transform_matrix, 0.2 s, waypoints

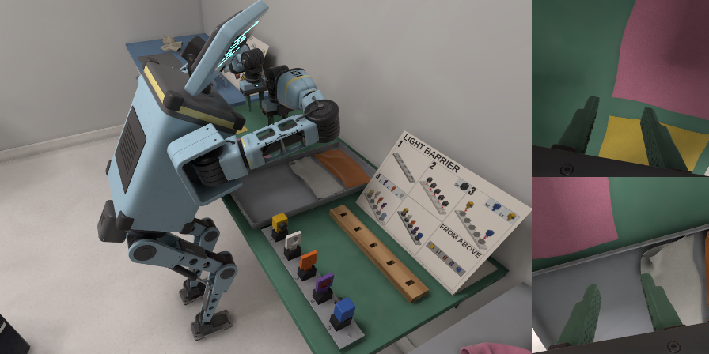R 415 -5 176, 1 -1 -100, 100 -4 1, 43. L 416 206 175, 3 -1 -100, -100 2 -3, 46. Base. Camera -127 -992 830, 35 70 -62, 89 -45 0
right matrix: 0.039 0.999 0.014 0.415 0.999 -0.039 -0.013 -0.005 -0.012 0.014 -1.000 0.176; gripper: 0.043
left matrix: -0.021 -0.999 0.029 0.416 -1.000 0.021 -0.008 0.206 0.007 -0.030 -1.000 0.175; gripper: 0.046
base: 0.000 0.000 0.000

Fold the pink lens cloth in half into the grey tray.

right matrix: 0.039 0.999 0.004 0.414 0.999 -0.039 -0.009 0.034 -0.009 0.004 -1.000 0.185
left matrix: -0.022 -0.999 0.026 0.417 -1.000 0.022 -0.004 0.244 0.004 -0.027 -1.000 0.183
base: 0.000 -0.001 0.000
